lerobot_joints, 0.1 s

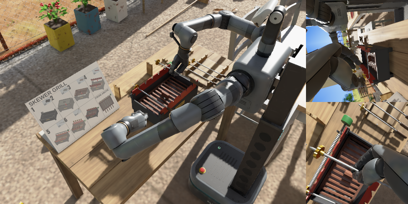R joints 80 33 -61 99 -98 90 1, 446 124 220, 19 72 -67, -8 -67 -74, 0, tips 16 44 122, 24 52 125, 6 51 123, -13 47 120. L joints 22 125 -75 83 8 100 -21, 360 523 261, 67 -48 -57, 56 83 -3, 34, tips 17 -22 123, 26 -72 125, 6 -72 125, -13 -40 66. Torso joints 610. Base. Camera -170 1041 1165, 43 -53 -73, -78 -62 -1
{"right_j1.pos": 79.7, "right_j2.pos": 32.6, "right_j3.pos": -60.5, "right_j4.pos": 98.6, "right_j5.pos": -97.6, "right_j6.pos": 89.9, "right_j7.pos": 0.8, "right_grip.pos": 0, "right_thumb_x.pos": 16.3, "right_thumb_y.pos": 43.7, "right_thumb_z.pos": 122.0, "right_index_x.pos": 23.9, "right_index_y.pos": 51.6, "right_index_z.pos": 124.5, "right_middle_x.pos": 5.6, "right_middle_y.pos": 50.8, "right_middle_z.pos": 123.4, "right_ring_x.pos": -12.6, "right_ring_y.pos": 47.1, "right_ring_z.pos": 120.3, "left_j1.pos": 21.8, "left_j2.pos": 125.1, "left_j3.pos": -74.6, "left_j4.pos": 82.9, "left_j5.pos": 8.2, "left_j6.pos": 100.1, "left_j7.pos": -21.3, "left_grip.pos": 36, "left_thumb_x.pos": 16.9, "left_thumb_y.pos": -21.6, "left_thumb_z.pos": 123.4, "left_index_x.pos": 25.8, "left_index_y.pos": -72.3, "left_index_z.pos": 124.6, "left_middle_x.pos": 5.6, "left_middle_y.pos": -72.1, "left_middle_z.pos": 124.8, "left_ring_x.pos": -13.1, "left_ring_y.pos": -40.3, "left_ring_z.pos": 66.2, "t1.pos": 610.2, "forward.pos": 0.0, "left.pos": 0.0, "turn_left.pos": 0.0}

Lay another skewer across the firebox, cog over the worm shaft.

{"right_j1.pos": 83.5, "right_j2.pos": 23.5, "right_j3.pos": -62.0, "right_j4.pos": 89.0, "right_j5.pos": -98.5, "right_j6.pos": 89.0, "right_j7.pos": 1.3, "right_grip.pos": 1, "right_thumb_x.pos": 18.8, "right_thumb_y.pos": 58.7, "right_thumb_z.pos": 115.3, "right_index_x.pos": 22.9, "right_index_y.pos": 39.6, "right_index_z.pos": 119.4, "right_middle_x.pos": 5.6, "right_middle_y.pos": 47.8, "right_middle_z.pos": 121.7, "right_ring_x.pos": -12.7, "right_ring_y.pos": 46.1, "right_ring_z.pos": 119.2, "left_j1.pos": 21.8, "left_j2.pos": 125.1, "left_j3.pos": -74.7, "left_j4.pos": 82.8, "left_j5.pos": 8.2, "left_j6.pos": 100.2, "left_j7.pos": -21.4, "left_grip.pos": 36, "left_thumb_x.pos": 17.0, "left_thumb_y.pos": -20.8, "left_thumb_z.pos": 123.2, "left_index_x.pos": 26.2, "left_index_y.pos": -72.2, "left_index_z.pos": 124.7, "left_middle_x.pos": 5.6, "left_middle_y.pos": -72.3, "left_middle_z.pos": 124.0, "left_ring_x.pos": -13.2, "left_ring_y.pos": -40.3, "left_ring_z.pos": 66.3, "t1.pos": 610.2, "forward.pos": 0.0, "left.pos": 0.0, "turn_left.pos": 0.0}
